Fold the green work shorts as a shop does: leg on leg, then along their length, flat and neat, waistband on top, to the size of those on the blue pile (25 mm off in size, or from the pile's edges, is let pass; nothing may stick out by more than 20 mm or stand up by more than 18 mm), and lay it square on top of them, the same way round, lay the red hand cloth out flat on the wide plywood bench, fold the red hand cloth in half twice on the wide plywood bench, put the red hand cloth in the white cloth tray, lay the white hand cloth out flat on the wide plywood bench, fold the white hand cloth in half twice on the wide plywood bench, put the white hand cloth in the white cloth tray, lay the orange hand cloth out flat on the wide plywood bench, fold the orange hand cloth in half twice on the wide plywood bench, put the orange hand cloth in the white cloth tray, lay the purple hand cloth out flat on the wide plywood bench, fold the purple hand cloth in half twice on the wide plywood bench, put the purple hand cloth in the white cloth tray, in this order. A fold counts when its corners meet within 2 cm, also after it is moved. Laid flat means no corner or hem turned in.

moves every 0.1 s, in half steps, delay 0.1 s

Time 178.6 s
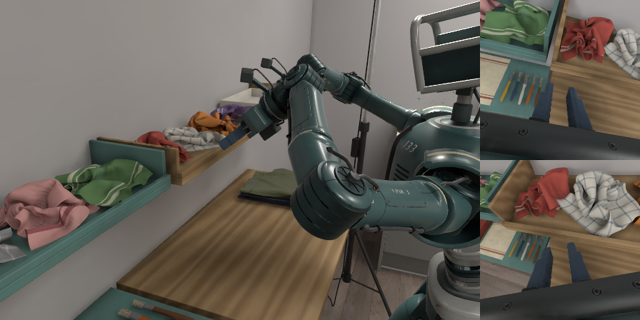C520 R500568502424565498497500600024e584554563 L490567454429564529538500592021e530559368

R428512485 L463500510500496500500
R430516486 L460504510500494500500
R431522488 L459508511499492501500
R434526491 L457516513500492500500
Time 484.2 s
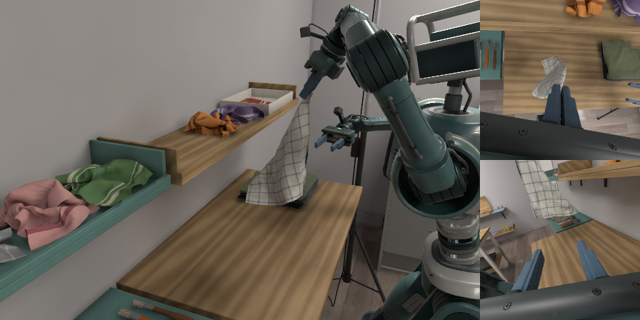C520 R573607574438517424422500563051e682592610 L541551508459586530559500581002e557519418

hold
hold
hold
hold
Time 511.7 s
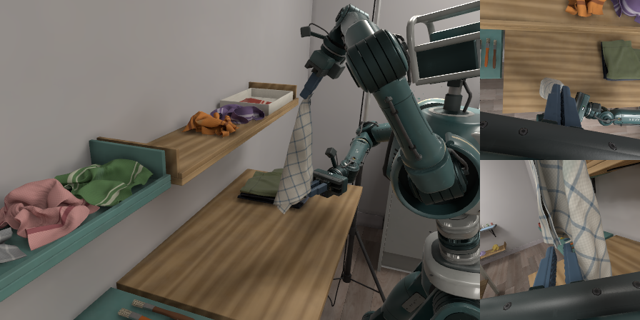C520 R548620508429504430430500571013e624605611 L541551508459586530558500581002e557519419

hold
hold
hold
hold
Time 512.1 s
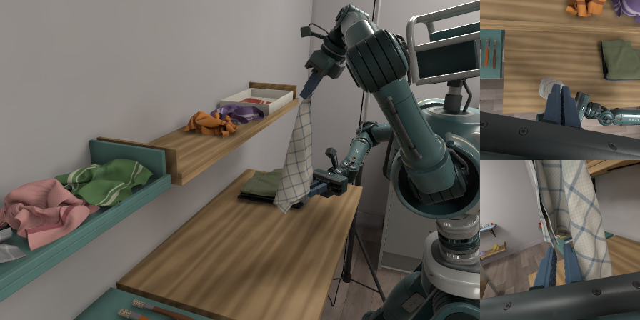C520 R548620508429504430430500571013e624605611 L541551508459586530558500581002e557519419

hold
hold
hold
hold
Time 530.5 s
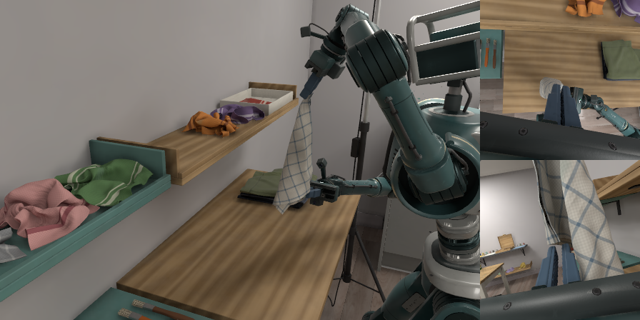C520 R546619505446473420417500556008e642645584 L541551508459586530558500581002e557519419

R499500499493500504500
hold
R500500500499500501500
hold
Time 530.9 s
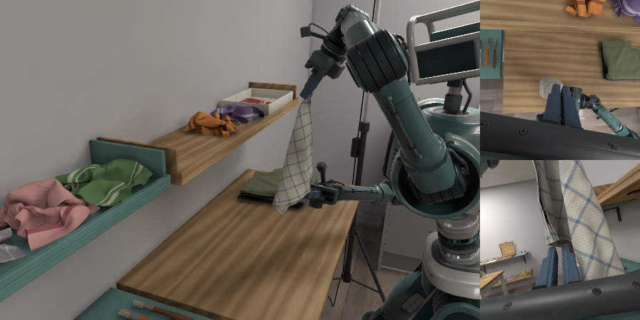C520 R546619505447468422417500556008e644649577 L541551508459586530558500581002e557519419

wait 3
R499498501
R499496501
R500494503
R501490504
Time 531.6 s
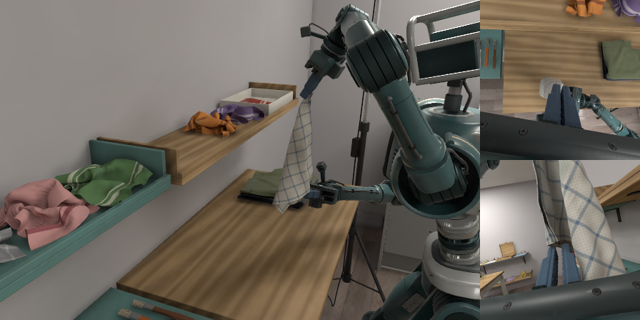C520 R546619505447467422417500556008e644649577 L541551508459586530558500581002e557519419

R501488504
R501488504
R503488503
R503490503
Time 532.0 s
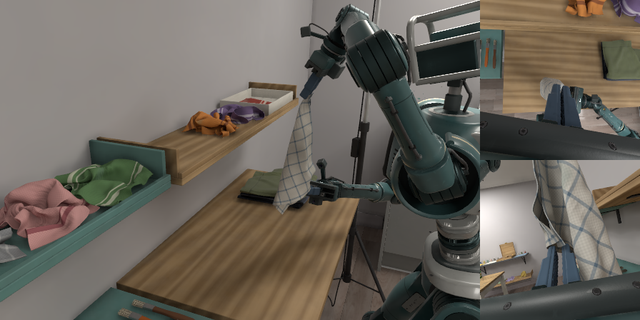C520 R546617506447467422417500556008e643648578 L541551508459586530558500581002e557519419

R501492501
R501494501
hold
hold
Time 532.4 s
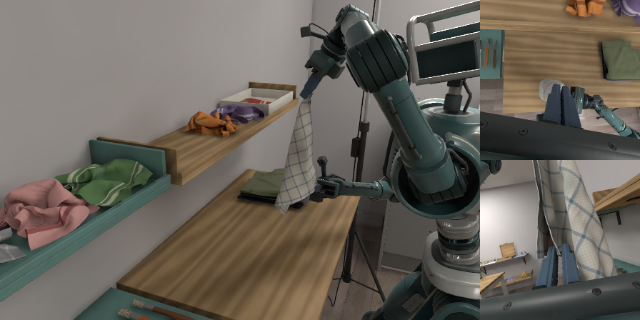C520 R547615507447467422417500556008e643647580 L541551508459586530558500581002e557519419

hold
hold
hold
hold
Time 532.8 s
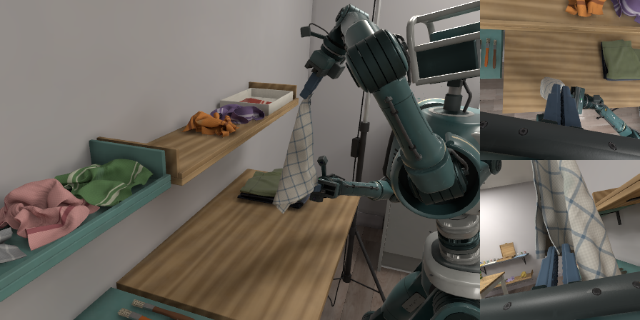C520 R547615507447467422417500556008e643647580 L541551508459586530558500581002e557519419

hold
hold
hold
hold
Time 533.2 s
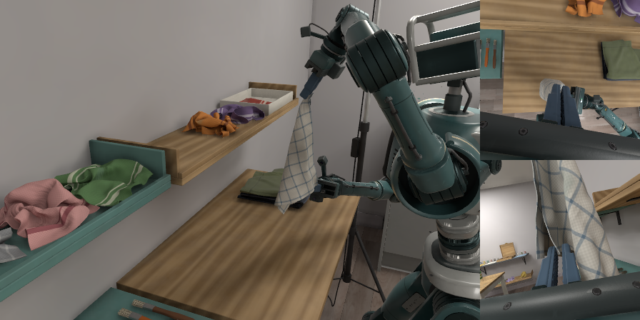C520 R547615507447467422417500556008e643647580 L541551508459586530558500581002e557519419

hold
hold
hold
hold
hold
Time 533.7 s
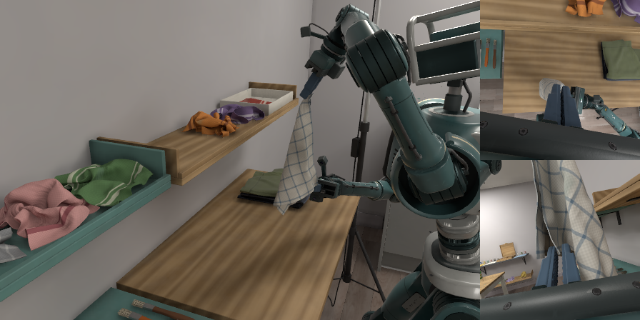C520 R547615507447467422417500556008e643647580 L541551508459586530558500581002e557519419

hold
hold
hold
hold
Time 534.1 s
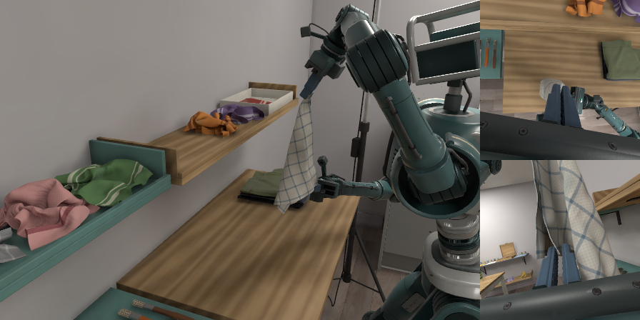C520 R547615507447467422417500556008e643647580 L541551508459586530558500581002e557519419

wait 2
R500496500
R501494501
R501492501
R501490501
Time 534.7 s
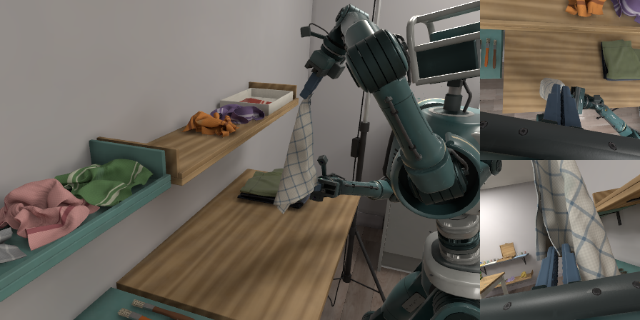C520 R547614507447467422417500556008e643647580 L541551508459586530558500581002e557519419

R503492503
R501494504
hold
R500498500
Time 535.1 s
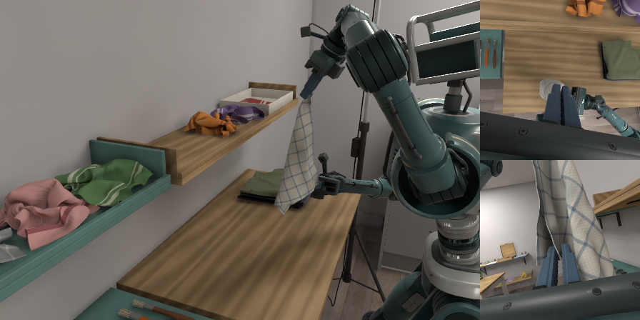C520 R547612507447467422417500556008e643646581 L541551508459586530558500581002e557519419

hold
hold
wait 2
R500500500500500500495
hold
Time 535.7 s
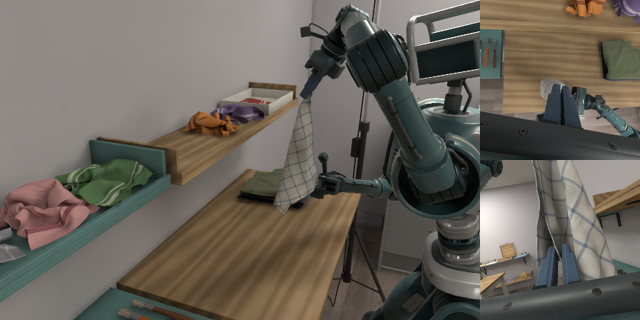C520 R547612507447467422417500556008e643646581 L541551508459586530558500581002e557519419

hold
hold
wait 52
R496498507497502500500 L497500500500502500500
R491496517494504497500 L491502503
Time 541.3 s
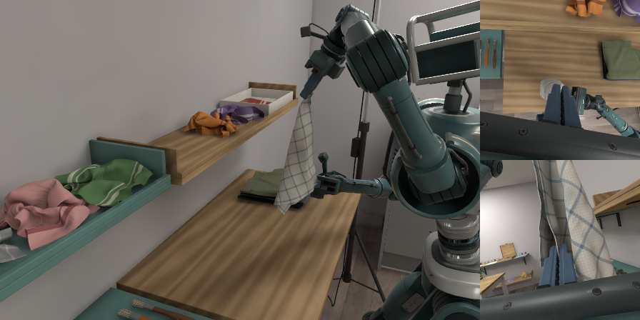C520 R547612507447467422417500556002e643646581 L541551508459586530559500581002e557519419

R485496531489508494500 L483504505
R477496543485512492500 L479508506501502501500
R476494550482516490500 L477508508
R476492550482516490500 L476508506503504503500
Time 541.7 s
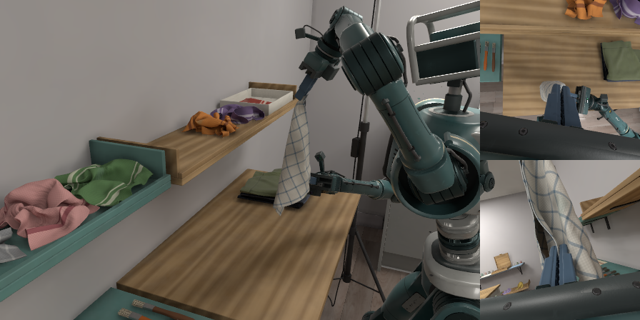C520 R543611515440463429422510562002e645647579 L537552509459586531560500580002e555520419

R477494549480516491500 L476510506
R479494547480516491500 L477510505501502501500
R482494545482516490500 L479510506501502501500
R486494541482516490500 L480510505501504501500
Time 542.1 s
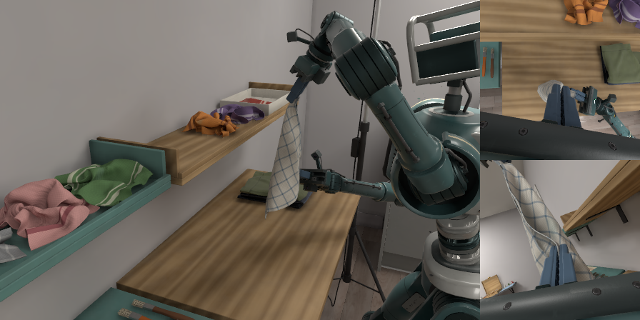C520 R538609526429459443431525568002e648649576 L532554510459585533562500579002e552522419

R489494538480516491500 L481510504503504503500
R490492536480516491500 L484512504
R493494534482516490500 L484512504501502501500e497502497
R495494532482514490500 L484512504503504503500
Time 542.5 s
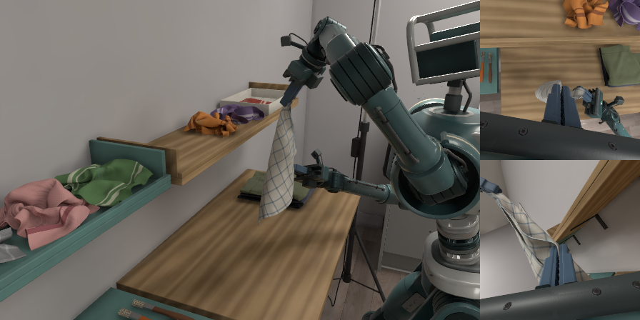C520 R536608534420457458442540571002e651651572 L528557511458584535563500577002e550524418

R496494534480516491500 L486514502
R496494534480516491500 L486516502501502501500
R496496531482516490500 L484514504501502501500
R498494530482516490500 L484514504503504503500
